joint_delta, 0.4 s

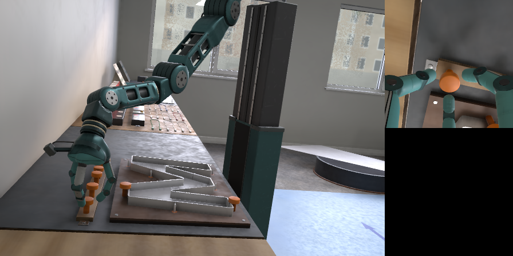R joints -31 40 43 24 -49 141, 545 320 56, 0 0 -100, -50 -87 0, 44, tips 0 -30 152, 27 15 152, -26 15 153. Torso joints 808. Base. Camera 673 1214 422, -39 -90 -19, -92 38 11

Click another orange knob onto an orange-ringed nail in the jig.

R500505473508520487486t500508500i494497500m508495500 B500500500
